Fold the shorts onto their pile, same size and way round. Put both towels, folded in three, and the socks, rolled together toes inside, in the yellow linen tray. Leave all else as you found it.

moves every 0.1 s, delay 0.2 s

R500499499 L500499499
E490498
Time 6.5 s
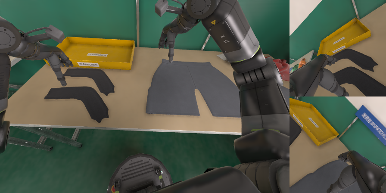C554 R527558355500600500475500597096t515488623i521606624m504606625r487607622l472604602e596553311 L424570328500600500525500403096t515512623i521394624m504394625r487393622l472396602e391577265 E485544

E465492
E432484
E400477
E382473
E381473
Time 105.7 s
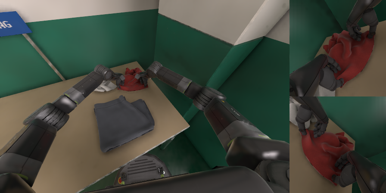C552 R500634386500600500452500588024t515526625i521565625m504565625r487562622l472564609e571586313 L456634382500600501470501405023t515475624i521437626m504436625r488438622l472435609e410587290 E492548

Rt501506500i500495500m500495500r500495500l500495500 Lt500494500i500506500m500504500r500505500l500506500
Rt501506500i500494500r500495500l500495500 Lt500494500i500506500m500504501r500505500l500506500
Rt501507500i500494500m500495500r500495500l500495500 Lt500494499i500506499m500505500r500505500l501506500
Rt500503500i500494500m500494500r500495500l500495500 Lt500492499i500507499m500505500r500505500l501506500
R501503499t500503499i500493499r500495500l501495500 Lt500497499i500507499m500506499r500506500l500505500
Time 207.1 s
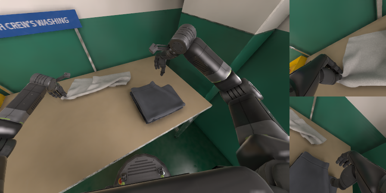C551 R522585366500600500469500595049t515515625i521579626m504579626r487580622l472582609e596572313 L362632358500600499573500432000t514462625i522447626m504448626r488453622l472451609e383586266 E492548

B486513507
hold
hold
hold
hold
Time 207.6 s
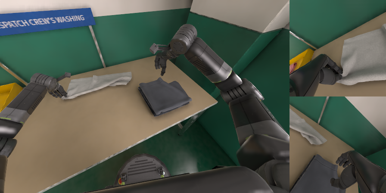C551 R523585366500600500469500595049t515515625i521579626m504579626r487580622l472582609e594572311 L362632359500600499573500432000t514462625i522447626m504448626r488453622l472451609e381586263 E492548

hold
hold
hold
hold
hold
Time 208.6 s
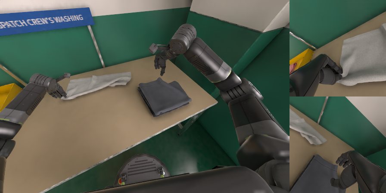C551 R522585366500600499469500595049t515515625i521579626m504579626r487580622l472582609e593572311 L362632357500600499573500432000t514462625i522447626m504448626r488453622l472451609e380586261 E492548

L504499472
L504499472
L503499471500499500500
L503499471
L503498472500499499500
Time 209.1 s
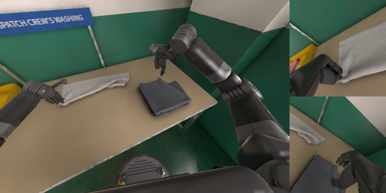C551 R522585366500600500469500595049t515515625i521579626m504579626r487580622l472582609e593572311 L363632344499600500574500432000t514462625i522447626m504448626r488453622l472451609e374585250 E492548

L503498472
L502499471500499500500
L502499471500499500500
L502499472500498500500
L502499472500498500500
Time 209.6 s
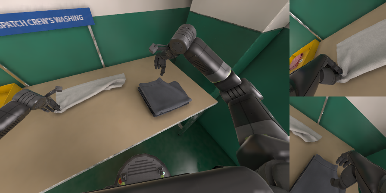C551 R522585366500600499469500595049t515515625i521579626m504579626r487580622l472582609e593572311 L364632330499600500575500434000t514462625i522447626m504448626r488453622l472451609e369580236 E492548

L501500472500498500500
L500499471500498499500
L500499472499498499500
L500499472499498500500
L500500471500498500500
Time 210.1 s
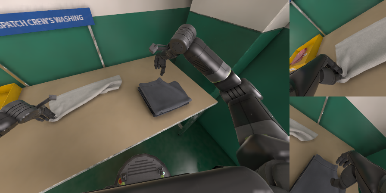C551 R522585366500600499469500595049t515515625i521579626m504579626r487580622l472582609e593572311 L364633316500600501577500437000t514462625i522447626m504448626r488453622l472451609e365570225 E492548

L500500471500498500500
L499501471500498500500
L499501472500498500500
L499500474500498500500
L499500478499498500500
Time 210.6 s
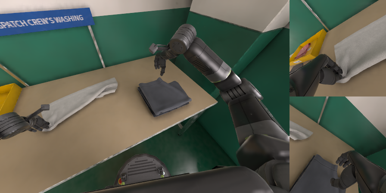C551 R522585366500600500469500595049t515515625i521579626m504579626r487580622l472582609e593572311 L364634302500600501580500439000t514462625i522447626m504448626r488453622l472451609e364553218 E492548

L499500483
L500500488500499500500
L500499494
hold
hold
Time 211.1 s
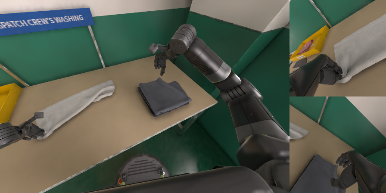C551 R522585366500600500469500595049t515515625i521579626m504579626r487580622l472582609e593572311 L363634293500600500581500442000t514462625i522448626m504448626r488453622l472451609e365542215 E492548

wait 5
L502499499t505468485i498518492m500508495r499497500l499498501
L502499498t503489495i500497500m500493499r499486502l497488502
L503498497t502516500i500481500m500480500r499475502l498477502
L503498497t502524500i501477500m501476501r500476500l502471500
L504498497t501528500i500479499m501482500r501485499
L503499498t500515499i500487498m500489499r501492498l502490498
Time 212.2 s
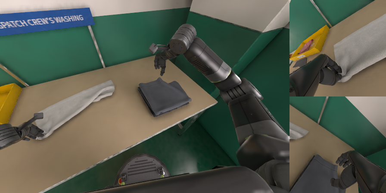C551 R522585366500600500469500595049t515515625i521579626m504579626r487580622l472582609e593572311 L363634292500600500581500442005t514461624i521442627m504441625r487440624l469440611e365541215 E492548

L503499498t500505499i500495499r501493499l501497499
L503499497
L503498497t500499500l500499500
L504498497
hold
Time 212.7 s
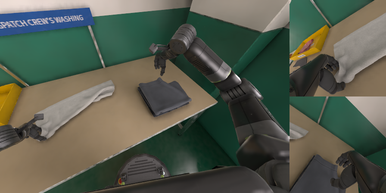C551 R522585366500600500469500595049t515515625i521579626m504579626r487580622l472582609e593572311 L364634291500600500581500442051t515486624i521420625m504420625r488421622l473419609e365540215 E492548

L503498498
hold
hold
hold
L501491499
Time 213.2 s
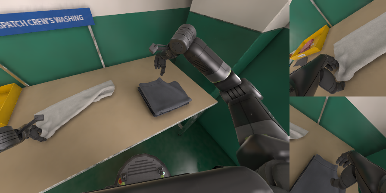C551 R522585366500600500469500595049t515515625i521579626m504579626r487580622l472582609e593572311 L366634290500600500581500442050t515485624i521420625m504420625r488420622l472418609e365539214 E492548

L501482499e503489494
L501471500
L502466500
L501467500500502500500
L502473500500505500500
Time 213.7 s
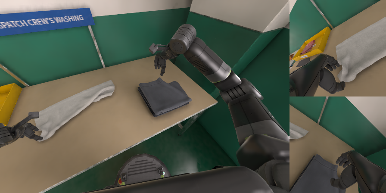C551 R522585366500600500469500595049t515515625i521579626m504579626r487580622l472582609e593572311 L366628290500600500581500442050t515485624i521420625m504420625r488420622l472418609e367535212 E492548

L502478502500508500500
L504480503499511500500
L506481505500513500500
L507482507500514500500
L509483509500513500500
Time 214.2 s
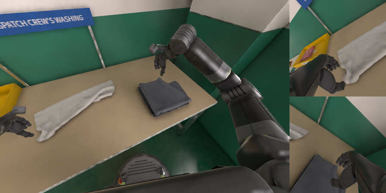C551 R522585366500600500469500595049t515515625i521579626m504579626r487580622l472582609e593572311 L366614291500600500573500432050t515485624i521420625m504420625r488420622l472418609e371523209 E492548

L511483510500513500500
L514483512500513500500
L515484514500513500500
L516485517500513500500
L518485518500513500500e502492511
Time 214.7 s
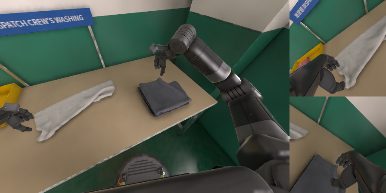C551 R522585366500600500469500595049t515515625i521579626m504579626r487580622l472582609e593572311 L372606296500600500555500417050t515485624i521420625m504420625r488420622l472418609e374517209 E492548

L519485520500513500500
L521486522500513500500
L523488524500513499500
L525488525500513499500
L526489526501512500500e498501522
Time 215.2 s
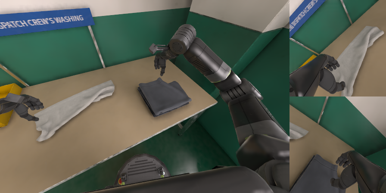C551 R522585366500600500469500595049t515515625i521579626m504579626r487580622l472582609e593572311 L381599306499600499535500406050t515485624i521420625m504420625r488420622l472418609e374514214 E492548

L528489528501512500500
L529490529501513500500
L530490531500513500500
L531491532500513500500
L534492535501513499500
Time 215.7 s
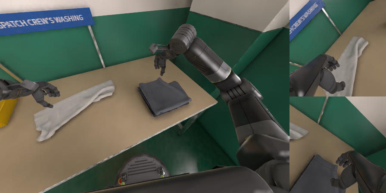C551 R522585366500600500469500595049t515515625i521579626m504579626r487580622l472582609e593572311 L394594320499600500513500401050t515485624i521420625m504420625r488420622l472418609e374513227 E492548

L535493536501513499500
L536493537501513500500
L537494538501513500500
L538495539501513500500
L536497537501511500500e512512539
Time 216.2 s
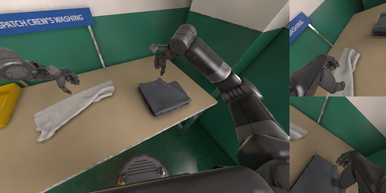C551 R522585366500600500469500595049t515515625i521579626m504579626r487580622l472582609e593572311 L412591339499600499489499401050t515485624i521420625m504420625r488420622l472418609e380509247 E492548

L532497533501510500500
L523498524500507500500
L517497518501505499500
L509499509501503499500
L503499502
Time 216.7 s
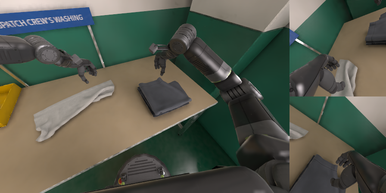C551 R522585366500600499469500595049t515515625i521579626m504579626r487580622l472582609e593572311 L427590355499600499472499404050t515485624i521420625m504420625r488420622l472418609e387513266 E492548

hold
hold
hold
hold
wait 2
L500499498
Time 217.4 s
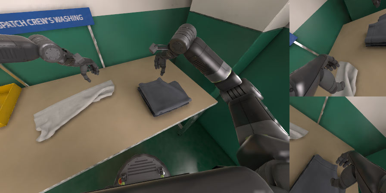C551 R522585366500600499469500595049t515515625i521579626m504579626r487580622l472582609e593572311 L429590357500600500470500404050t515485624i521420625m504420625r488420622l472418609e388514268 E492548

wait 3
B499501499
B497505498
B494510495
L498498498 B490516491
B487522488
B484528486
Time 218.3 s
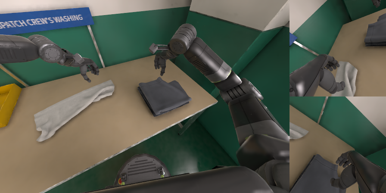C551 R522585365499600499469500595049t515515625i521579626m504579626r487580622l472582609e592572310 L428590357500600500470500404050t515485624i521420625m504420625r488420622l472418609e387514267 E492548

B481532483
L499500499 B478537480
B475542478
B473547476
B471550473
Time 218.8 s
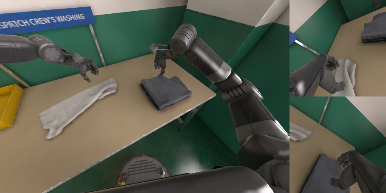C551 R522585365499600499469500595049t515515625i521579626m504579626r487580622l472582609e593572310 L428590357500600500470500404050t515485624i521420625m504420625r488420622l472418609e387514268 E492548

B469555471
B467558470
B465561468
B464562467
B463565466
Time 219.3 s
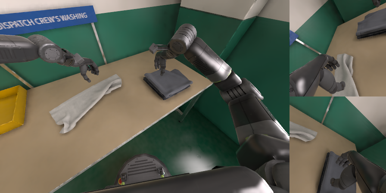C551 R522585366499600499469500595049t515515625i521579626m504579626r487580622l472582609e592572310 L428590357500600500470500404050t515485624i521420625m504420625r488420622l472418609e387514268 E492548

B463566466
B462567465
B461568464
B461568464
B462568464
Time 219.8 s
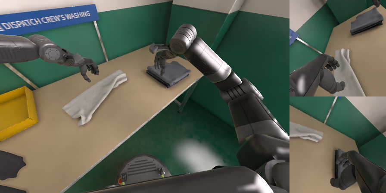C551 R522585366499600500469500595049t515515625i521579626m504579626r487580622l472582609e593572311 L428590357500600500470500404050t515485624i521420625m504420625r488420622l472418609e388514268 E492548

B462566465
B463564466
B465562468
B466560468
B467557470
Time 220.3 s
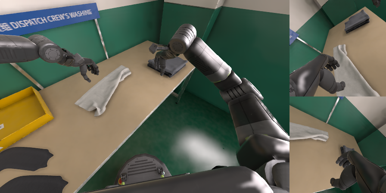C551 R522585366500600500469500595049t515515625i521579626m504579626r487580622l472582609e593572311 L429590357500600500470500404050t515485624i521420625m504420625r488420622l472418609e388514269 E492548

B469553472
B471550474
B474545476
B477540479
B479536481
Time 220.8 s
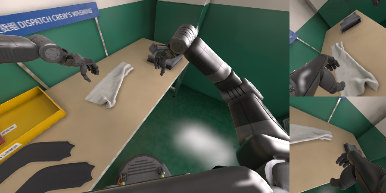C551 R522585366500600500469500595049t515515625i521579626m504579626r487580622l472582609e593572311 L429590357500600500470500404050t515485624i521420625m504420625r488420622l472418609e388514269 E492548

B482531484
L502498500500500501500 B484526486
L501498499 B488520489
B491515492
B495509495
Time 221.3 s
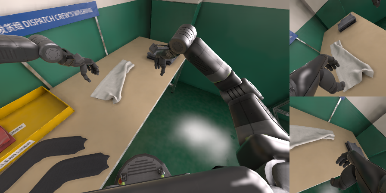C551 R522585366500600500469500595049t515515625i521579626m504579626r487580622l472582609e594572311 L429590357500600500470500404050t515485624i521420625m504420625r488420622l472418609e389514269 E492548

hold
hold
hold
hold
hold
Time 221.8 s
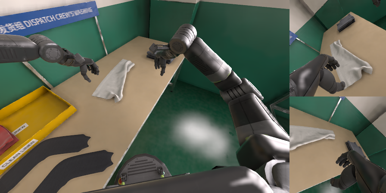C551 R522585366500600500469500595049t515515625i521579626m504579626r487580622l472582609e593572311 L429590357500600500470500404050t515485624i521420625m504420625r488420622l472418609e389514269 E492548

hold
hold
hold
hold
L500498499
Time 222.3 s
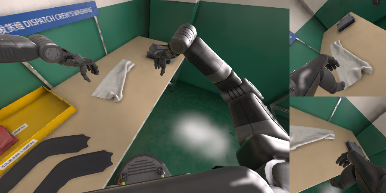C551 R522585366500600500469500595049t515515625i521579626m504579626r487580622l472582609e593572311 L428590357500600500470500404050t515485624i521420625m504420625r488420622l472418609e388514268 E492548

L498497498500499500500
L494496497501498499500
L489494496501497498500
L484492495501496498500
L481491494500495497500
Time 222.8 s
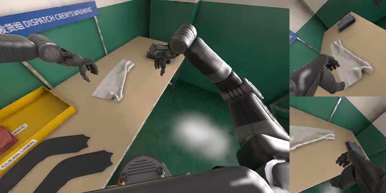C551 R522585366499600499469500595049t515515625i521579626m504579626r487580622l472582609e593572311 L427589357500600500472500404050t515485624i521420625m504420625r488420622l472418609e387514267 E492548

L477490493501493496500
L474488491501492496500
L472487488501492495500
L470487486501491494500e480513473
L468488484502490492500e479516470
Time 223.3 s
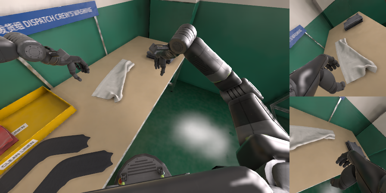C551 R522585366499600499469500595049t515515625i521579626m504579626r487580622l472582609e593572311 L417585354506600502482503402050t515485624i521420625m504420625r488420622l472418609e381515259 E492548

L466489482502490491500e480518467
L467490480502490490500e482519466
L468492478501489489500e482525465
L471493476502489488500e483529463
L473497475502490486500
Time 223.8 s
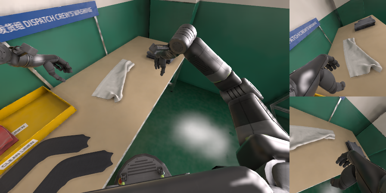C551 R522585366500600499469500595049t515515625i521579626m504579626r487580622l472582609e593572311 L401579346519598507500508400050t515485624i521420625m504420625r488420622l472418609e371523243 E492548

L476500474502491485500
L478503475502491484500
L481506476503492485500
L483511478504494486500
L485518483504497489500e502551480
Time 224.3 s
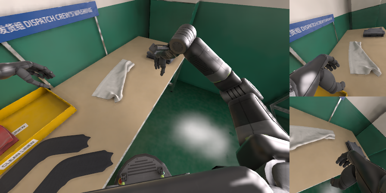C551 R522585366500600500469500595049t515515625i521579626m504579626r487580622l472582609e593572311 L388579334541590516520509402050t515485624i521420625m504420625r488420622l472418609e364542225 E492548

L488523491504500494500e504548490
L492527499504503499500e505543501
L498526506504506503500e506536507
L501530509503508505500e505530515
L505528514503510507500e506528518
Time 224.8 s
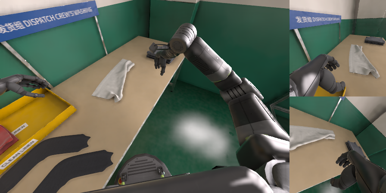C551 R522584366499600500469500595049t515515625i521579626m504579626r487580622l472582609e593572311 L381588328554581525525513404050t515485624i521420625m504420625r488420622l472418609e365566216 E492548

L510526518504511508500e506523523
L516523521504512509500e506520526
L520521523504513510500e507517529
L523517525504513511500e507514531
L526513526504514512500e507508532
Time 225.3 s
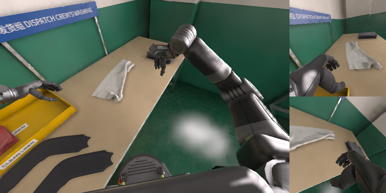C551 R522585366500600500469500595049t515515625i521579626m504579626r487580622l472582609e593572311 L384603336548585520505520402050t515485624i521420625m504420625r488420622l472418609e368580226 E492548

L528510525504515512500e508506534
L528506525504515512500e509503534
L527503524503514511500e509500534
L525499523502514511500e509496535
L522495521501512511500e508492533
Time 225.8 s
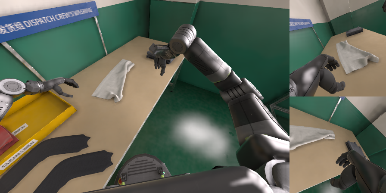C551 R522585366500600500469500595049t515515625i521579626m504579626r487580622l472582609e593572311 L396611349535593515476524406050t515485624i521420625m504420625r488420622l472418609e372585243 E492548

L519493518500511510500e509490531
L516491516499510510500e509488529
L513489514498509509500e509487527
L511488512497507509500e509486525
L510487510497506508500e508486522
